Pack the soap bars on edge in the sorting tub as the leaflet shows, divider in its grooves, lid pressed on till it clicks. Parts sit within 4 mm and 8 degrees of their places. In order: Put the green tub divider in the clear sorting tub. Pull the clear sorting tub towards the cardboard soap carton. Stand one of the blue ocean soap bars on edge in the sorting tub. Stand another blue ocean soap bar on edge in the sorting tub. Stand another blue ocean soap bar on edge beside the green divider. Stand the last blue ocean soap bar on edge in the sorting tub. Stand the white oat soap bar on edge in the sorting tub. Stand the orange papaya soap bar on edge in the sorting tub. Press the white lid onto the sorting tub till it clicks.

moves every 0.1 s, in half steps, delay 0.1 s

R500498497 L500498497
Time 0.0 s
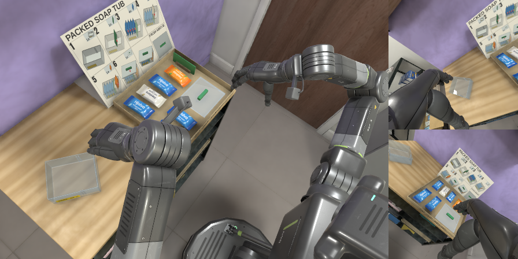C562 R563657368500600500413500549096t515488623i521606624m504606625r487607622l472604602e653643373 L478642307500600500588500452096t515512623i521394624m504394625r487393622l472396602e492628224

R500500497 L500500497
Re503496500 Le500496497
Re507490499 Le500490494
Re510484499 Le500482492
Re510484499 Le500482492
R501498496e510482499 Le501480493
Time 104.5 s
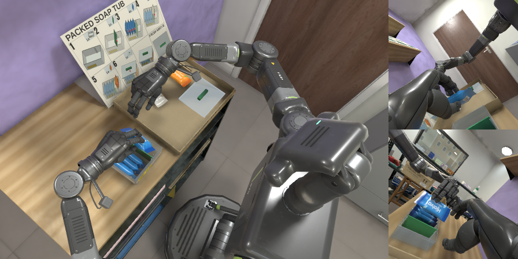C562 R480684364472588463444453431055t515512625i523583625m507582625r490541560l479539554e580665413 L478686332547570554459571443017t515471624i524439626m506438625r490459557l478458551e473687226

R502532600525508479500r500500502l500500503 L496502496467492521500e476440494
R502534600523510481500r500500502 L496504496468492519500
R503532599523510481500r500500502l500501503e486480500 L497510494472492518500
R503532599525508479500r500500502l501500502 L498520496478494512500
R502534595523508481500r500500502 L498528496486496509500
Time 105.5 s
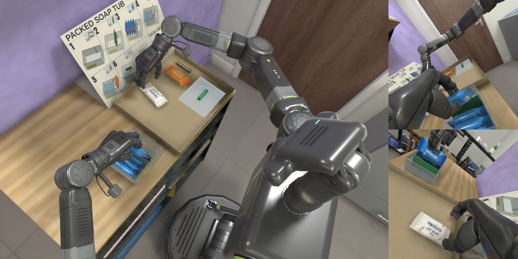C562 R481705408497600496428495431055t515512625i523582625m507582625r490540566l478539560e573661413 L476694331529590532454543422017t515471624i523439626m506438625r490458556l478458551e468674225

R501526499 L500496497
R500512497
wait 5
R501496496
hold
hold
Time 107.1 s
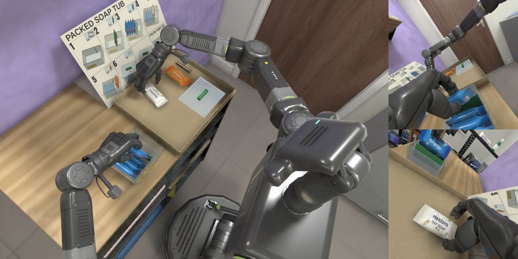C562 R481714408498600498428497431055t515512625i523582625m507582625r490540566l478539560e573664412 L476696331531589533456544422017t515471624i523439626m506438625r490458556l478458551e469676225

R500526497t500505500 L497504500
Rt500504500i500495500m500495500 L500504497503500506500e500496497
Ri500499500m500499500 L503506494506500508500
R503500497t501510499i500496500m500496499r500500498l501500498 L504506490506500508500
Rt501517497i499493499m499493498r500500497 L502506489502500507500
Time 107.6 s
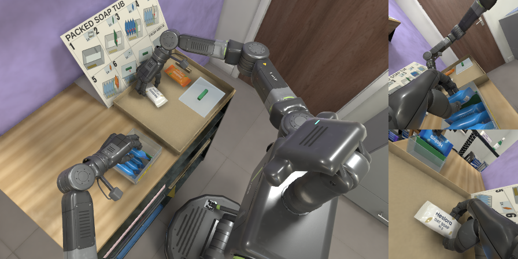C562 R481718408497600498428497431049t515514625i524578626m507578625r490540566l478539560e572666412 L476698331529589535455545423017t515471624i523439626m506438625r490457556l478458551e469677224

Rt501518497i499492499l501500497 L504502498489500512500
Rt501518497i499490499m499490498r500500497l501500497 L510502510477500519500
Rt502518497m500490498r500500497 L515502516467502524500
Rl500500498 L515506516464500524500
Rr500500497l500500498 L512508514465500522500
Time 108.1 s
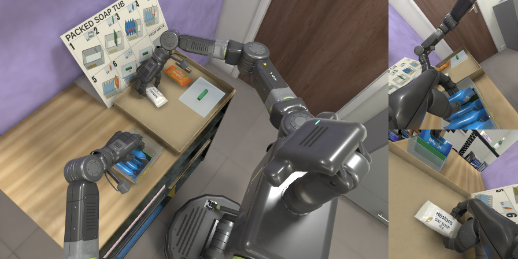C562 R481719408497600498428497431047t515515624i523577626m506577625r490540561l479539556e573666412 L477700332516596521449526418017t515471624i523439626m506438625r490457556l478458551e467671227

L509510511471500519500e493450548
Rm500491498r500501497l500501498 L506504505482500513500e495466531
hold
hold
Rt501518497r500501498l500501498
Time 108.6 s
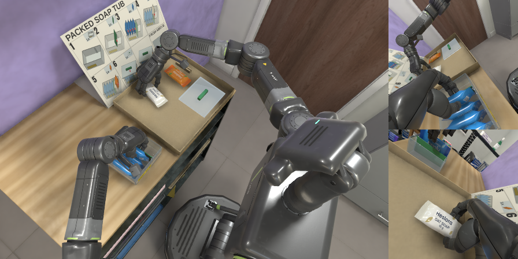C562 R481719408497600498428496431047t515515624i523577626m506577625r490541558l478540553e573666412 L479702334506600504448506415017t515471624i523439626m506438625r490457556l478458551e465662236

L500498497500500500500
hold
R501494499r500501499l500501499 L503506500496500504500
R501488499 L504514504493500507500
R501474499 L504518504493500507500
R500462497 L501516501t502486496i499508497m499506497
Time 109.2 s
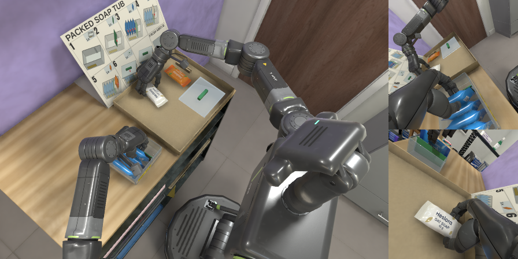C562 R481718409498600498428497431047t515515624i523577626m507577625r490542556l478542551e573666412 L479703334503600502447503415017t515471624i523439626m506438625r490457556l478458551e465661237

R500452494499500501500 L501510499t501494499i500503499m500503499
R500448489 L501504496t500501500i500499500m500499500
R501450476494498503500 Lt500501500
R499454466493496504500 Lt500501500i500498500m500498500
R500462453489496509500 L503490497t500501500i500497500m500497500
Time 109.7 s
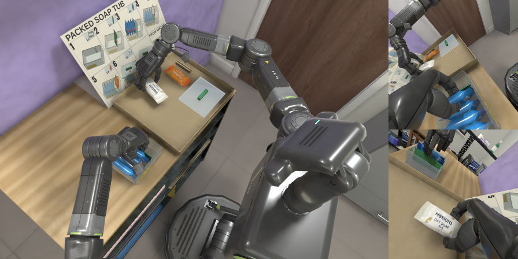C562 R481708407497600496428495431047t515515624i523577626m507577625r490542556l478542551e573663413 L479706335502600500448501415020t514473625i523438625m506437625r490457556l478458551e465662238

R500468442488496510500e516496504 L503474497t500504499i500494500m500495500
R499474431485496513500 L500456497507502496500t501505499i500492500m500494500r500500503l500500503
R498472427485494513500 L500446494514502491500t501503500i500494500r500501504l500501504
R498474427485494513500 L495452490525502485500i500497500r500502507l501502506
R498474427485494513500 L497460489530502479500t500499500l501501503
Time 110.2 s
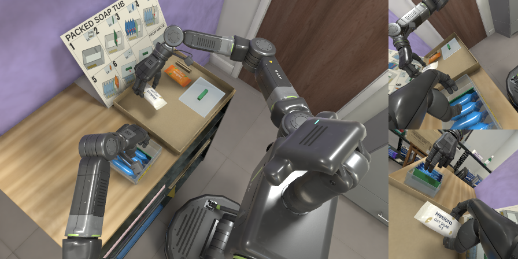C562 R480702395489599487431483429047t515515624i523577626m507577625r490542556l478542551e577663413 L479701335503600503447504415030t515477624i523431625m506432625r490457558l478458552e465661237

R496476428485494513500 L495470487536502476500t500499500r500500503e506542459
R498476429485494513500 L497472489536502476500r500500502l500500502
R498476429485494513500 L495472490536504476500r500500502
R499474428484494515500 L497472489536504476500r500501503
R498474427484494515500e501508499 L495472490536504476500r500501501
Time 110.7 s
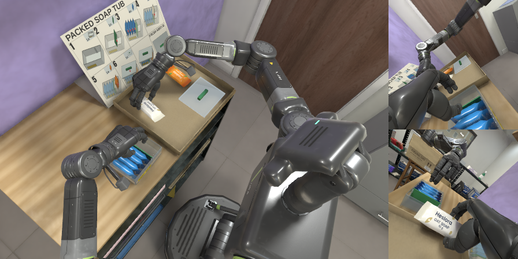C562 R479696376479594473438466429047t515515624i523577626m507577625r490542556l478542551e578665413 L478691334522593530449537423032t515476624i523430625m506430625r490459564l478460558e467670227

R498476427485494513500 L497474489536502476500r500501501l500501501
R498476427485494513500 L495474490535502475500
R498476429485494513500 L497476489535504475500
R498478435486496512500 L497476492535504478500
R500482445488496510500 L498476493535504478500l501500500e523548502
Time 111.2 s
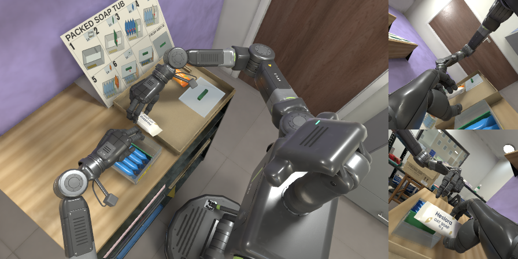C562 R478690358470587461446451432047t515515624i523577626m507577625r490542556l478542551e578668413 L478684332540574554458567439032t515476624i523430625m506430625r490460566l478461559e471683223

R499484458490496507500 L498480493529502481500
R499488469493498507500 L498484493522502485500
R501492482
R503496491499500501500
L503498500501500499500
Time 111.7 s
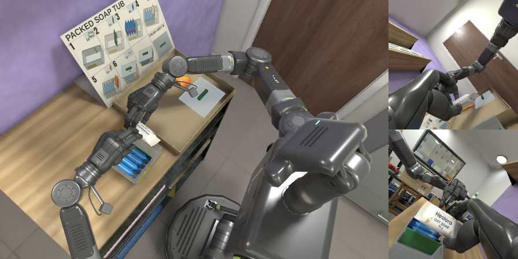C562 R477687349466582454451443434047t515515624i523577626m507577625r490542556l478542551e576671412 L477680331549555567467584456032t515476624i523430625m506430625r490460566l479461559e476692224

L501498499
hold
hold
L507502504
L513508512500502503500
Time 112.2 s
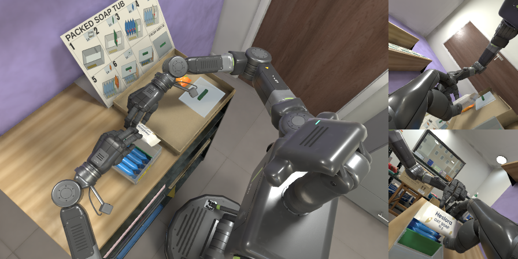C562 R477687349466582454451442434047t515515624i523577626m507577625r490542556l478542551e576671412 L477680332550554568468584456032t515476624i523430625m506430625r490460566l479461559e476692224

L521518522500504503500
L524524528502504504500t500497500i500502500m500502500
L522524526502504504500t500495500i500505500m500504500
L518516519t500495500
L509506508t500495500i500505500m500504500
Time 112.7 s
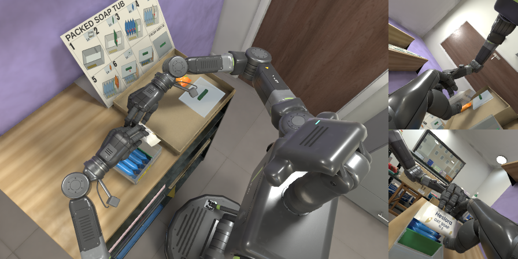C562 R477687349466582454451443434047t515515624i523577626m507577625r490542556l478542551e576671412 L481685337550555567464583458026t515473624i523433625m506433625r490460566l479461559e477695229

Lt500496500i500505500m500504500
Lt500496500i500505500m500504500
Lt500501500i501500500m500504500
Lt500496499i500502500m500501500
Lt501488496i499505498m500503498r500499498l500500498
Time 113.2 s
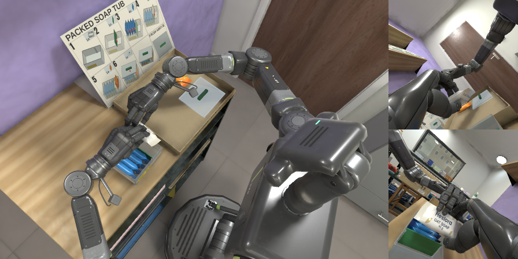C562 R477687349466582454451443434047t514515624i523577626m507577625r490542556l478542551e576671412 L482685338550555567464583458020t515472625i524436626m506437625r490460566l479461559e477695230

Lt501481494i499508497m500506497r500500497
Li499509497l501500497
Lt501483495m499507497r500500497
Rt501509499i500495499m500495499 L501496499r500500497l501499497
R501494499t501500500i500500501m500499500 L501494499
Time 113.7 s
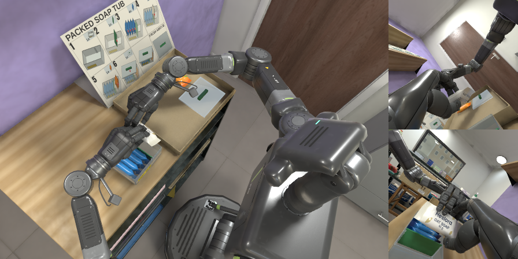C562 R477687349466582454451442435047t514515624i523577626m507577625r490542556l478542551e576671412 L482685338550555567464583458017t515469624i524437625m506437625r490460563l479461556e477695230

R501492499t500499500i500501500m500501500 L501490499r500500497l500500498
R500490497t500499500i500502500m500502500 L503488497l500500498
R501490496t500499500i500502500m500503500 L503488497r500500497l500500498
R501490496t500498500i500503500m500503500 L503490497
R504486501t500498500i500503500 L498494493499500501500
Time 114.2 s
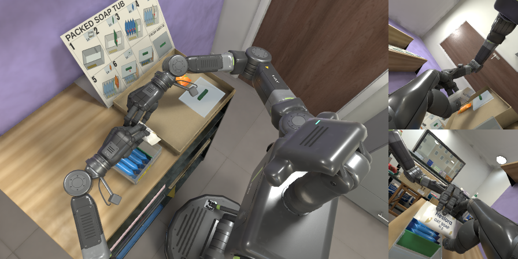C562 R477685349466582454451442435052t515513625i524579626m507580625r490542556l478542551e576671412 L482684338550555567464583458017t515469624i524437625m506437625r491460559l479460553e477695230

R509480511i500503500 L491502486r499499498l500499499e495492490
R517476529504500498500 L487508482493500504500
R524480553507500496500r500498503l500499501 L488512483486500509500
R529492577511502491500i500500499r500498506l501498505e534474510 L495508490476498514500
R533508597514502488500t500501500r500499505l500498504e537474510 L503502500471498517500r500498499l500499499
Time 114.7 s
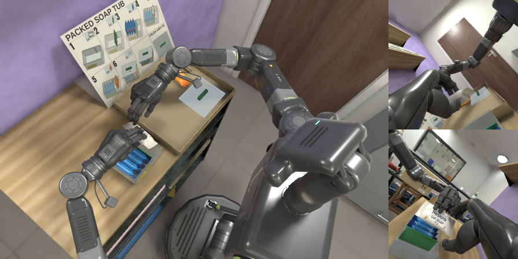C562 R480682356467584456450445433056t515511625i524582626m507581625r490541557l478541551e579668413 L480686335548561563461579453017t515469624i524437625m506437625r490459557l479459552e475692228

R533520605518502487500r500500503l501498506 L506496508465498520500
R533524608518502487500r500500502 L507496512464498521500
R532524606518502487500r500500502l501499504 L507494512464498521500
R533524608516502485500r500500502 L509496511464498521500e475428523
R532522604518502487500r500500502 L509496511465498522500e480426528
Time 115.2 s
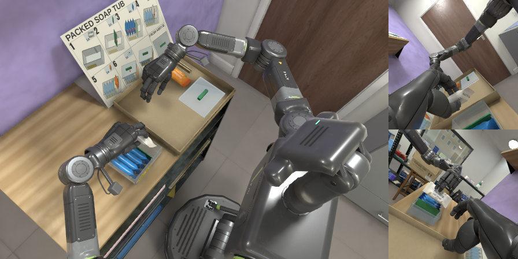C562 R488687382476592468444460428055t515512625i524582625m507581625r490540563l479539558e587664415 L481686337536583543451555433017t515469624i524437625m506437625r490457556l478458551e469679229

R532522606519502485500r500500502 L509496511465498522500
R532524606519502485500r500500502 L509496511464498521500
R530524605519502485500 L506498511465498520500
R530524605519504485500e487486502 L507498512464498521500
R532522604518504487500e484484502 L509498511467498521500
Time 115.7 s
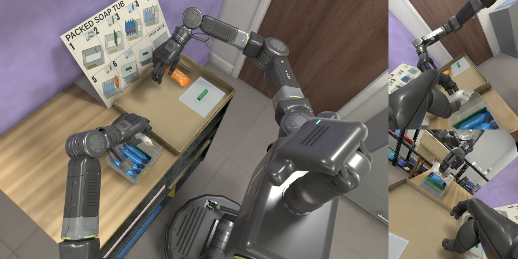C562 R496694409486597483439478424055t515512625i524582625m507581625r490540565l479539559e588662415 L482687340520597516445525420017t515469624i524437625m506437625r490457556l478458551e466662238

R532524604518502487500 L507504510469496518500
R530528599518502487500 L507516507475498515500
R524538580517502488500 L504526504485498510500
R516550556511502491500 L503530500492500506500
R510552531507500496500 L500522497
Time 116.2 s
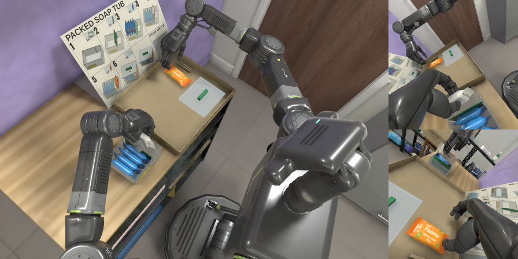C562 R503702433496600496435494424055t515512625i524582625m507581625r490540566l479539559e583660415 L483691342508600496445501416017t515469624i524437625m506437625r490457556l478458551e466653248

R506546511
R501530501
R500514497 L503498497
hold
hold
